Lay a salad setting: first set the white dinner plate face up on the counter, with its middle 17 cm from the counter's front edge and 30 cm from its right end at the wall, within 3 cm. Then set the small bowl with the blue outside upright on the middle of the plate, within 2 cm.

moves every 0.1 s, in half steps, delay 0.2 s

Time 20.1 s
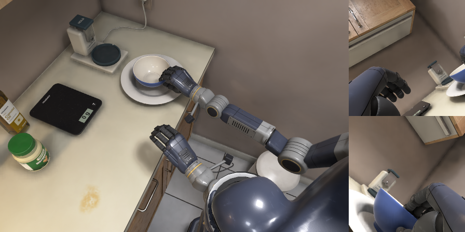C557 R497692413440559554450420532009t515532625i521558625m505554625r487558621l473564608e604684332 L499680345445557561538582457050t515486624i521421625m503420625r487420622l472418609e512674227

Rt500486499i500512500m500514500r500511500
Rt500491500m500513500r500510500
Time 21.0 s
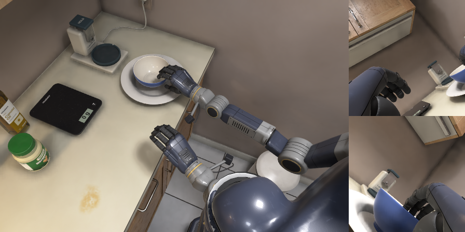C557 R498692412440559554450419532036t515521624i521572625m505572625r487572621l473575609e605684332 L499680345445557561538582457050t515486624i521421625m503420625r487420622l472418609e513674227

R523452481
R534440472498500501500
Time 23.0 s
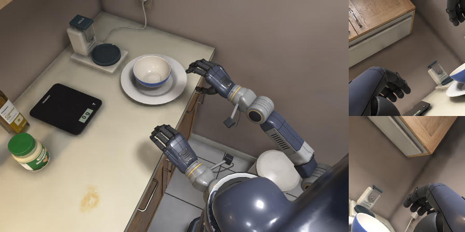C557 R523665392436558551455418536060t515509624i521584625m504584625r487585621l472587610e622691314 L499680345445557561538582457050t515486624i521421625m503420625r487420622l472418609e513674227

hold
hold
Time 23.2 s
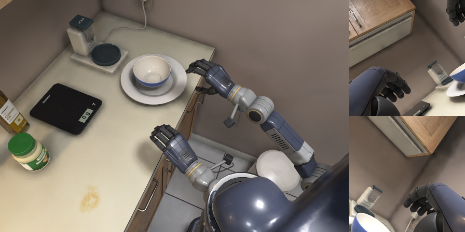C557 R523665392436558551455418536060t515509624i521584625m504584625r487585621l472587610e622691314 L499680345445557561538582457050t515486624i521421625m503420625r487420622l472418609e513674227

done
